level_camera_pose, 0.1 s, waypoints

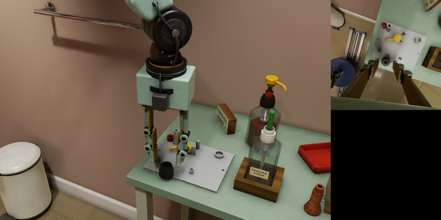R 2 533 653, 0 100 0, 96 0 -27, 56. Camera 600, 0 52 85, 100 0 0
R500633413500600500596500473056

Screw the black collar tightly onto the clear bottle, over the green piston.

R500641413500600501596500472056
